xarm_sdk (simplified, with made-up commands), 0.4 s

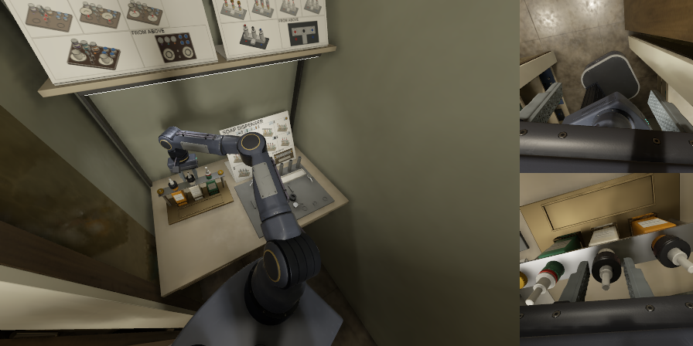R 622 -199 162, 0 0 -100, 50 86 0, 43. L 169 385 390, 0 0 -100, 82 -57 0, 110. Base. Head -45 48. Camera 27 -56 779, 47 -47 -75, -71 -70 0
right.set_servo_cartesian([622.0, -199.2, 162.1, -179.8, -0.1, 149.8])
right.set_gripper_position(332)
left.set_servo_cartesian([169.2, 385.5, 389.9, 179.9, 0.2, 55.3])
left.set_gripper_position(850)
base.move(0.0, 0.0, 0.0)
head.move(-45.4, 48.3)

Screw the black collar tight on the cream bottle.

right.set_servo_cartesian([621.7, -199.1, 162.3, -180.2, 0.0, 151.8])
right.set_gripper_position(0)
left.set_servo_cartesian([169.1, 385.7, 389.9, 179.9, 0.2, 55.3])
base.move(0.0, -0.1, 0.0)
